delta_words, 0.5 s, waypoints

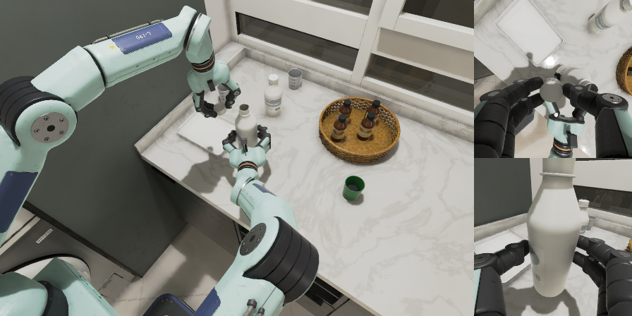R -39 777 640, 0 27 96, 100 0 1, 66, tips 0 -47 176, 15 43 178, -15 42 178. L -114 638 643, 9 99 13, 96 -11 24, 28, tips 0 26 176, 15 -25 178, -15 -25 178. Camera 934, -8 82 57, 100 10 0

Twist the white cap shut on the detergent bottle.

R left 108 down 9 away 56 ccw 6 close 15t500524495i500480496m500481496 L left 45 up 23 away 44 tipnear 3 ccw 8 tipleft 1 close 14t500492498i500507498m500507498
